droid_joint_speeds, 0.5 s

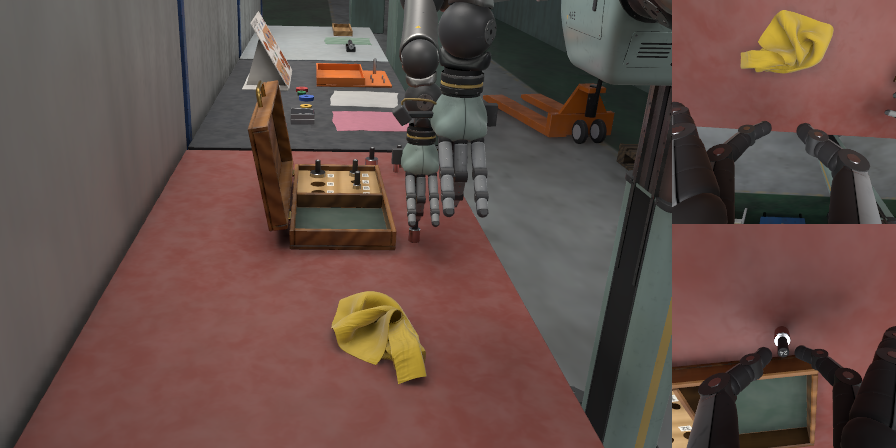R joints 81 6 -109 92 -68 -9 85, 439 41 72, 0 5 -100, 0 100 5, 25, tips 0 -23 145, 23 102 129, 0 20 146, -23 101 131. L joints 132 67 -138 112 -77 11 -140, 450 420 258, 0 0 -100, 0 -100 0, 28, tips 0 24 145, 23 -101 131, 0 -22 147, -23 -101 131. Torso joints 846. Base. Camera 654 1370 611, -3 -92 -40, -100 2 2

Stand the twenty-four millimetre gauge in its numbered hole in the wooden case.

[-0.03, -0.01, -0.02, -0.03, 0.03, -0.02, -0.03, 0.92, 0.000, 0.009, 0.002, 0.000, 0.001, -0.003, 0.000, -0.007, 0.004, 0.000, 0.000, 0.000, 0.00, 0.00, 0.00, 0.00, 0.00, 0.00, 0.00, 0.78, 0.000, 0.000, 0.000, 0.000, 0.000, 0.000, 0.000, 0.000, 0.000, 0.000, 0.000, 0.000, 0.000, 0.000, 0.000, 0.000]
